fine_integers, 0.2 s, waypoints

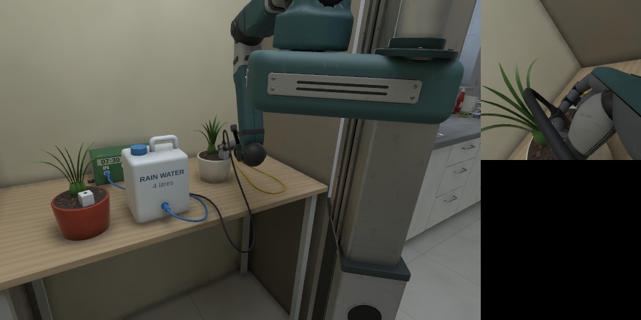R 311 -405 141, 88 -40 -26, -42 -91 -5, 2, tips 18 34 106, 19 57 109, 7 45 63. Base. Camera 86 575 466, 14 -92 -35, -98 -17 4
31104,-40520,14064,22634,-5487,17567,217,1787,3358,10622,1873,5667,10863,668,4482,6283,0,0,0

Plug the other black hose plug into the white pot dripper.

31159,-40305,13252,22671,-5517,17547,0,1895,5553,9429,2564,3069,8369,670,4488,6281,-1,0,-1
